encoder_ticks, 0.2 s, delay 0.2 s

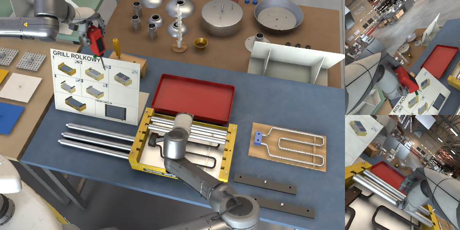R joints 74 53 -96 115 13 -49 93, 665 -74 159, 24 10 -96, 89 38 26, 31, tips 15 27 134, 25 74 135, 7 74 135, -11 75 131. L joints 111 83 -91 117 84 -68 61, 643 296 467, 0 0 -100, -100 0 0, 36, tips 14 -24 134, 26 -75 135, 7 -76 135, -11 -47 60. Torso joints 757. Base. Camera 146 -482 1280, 41 36 -84, 61 -79 -4
2885,2655,953,3354,2193,1489,3106,31,15,27,134,25,74,135,7,74,135,-11,75,131,3306,2989,1016,3381,3003,1278,2747,36,14,-24,134,26,-75,135,7,-76,135,-11,-47,60,757,0,0,2048

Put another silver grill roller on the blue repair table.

2878,2672,957,3330,2190,1526,3093,31,14,26,134,25,73,135,6,74,135,-11,75,131,3307,2988,1016,3381,3003,1277,2746,21,18,-60,122,23,-58,130,6,-57,127,-11,-46,60,758,0,0,2048
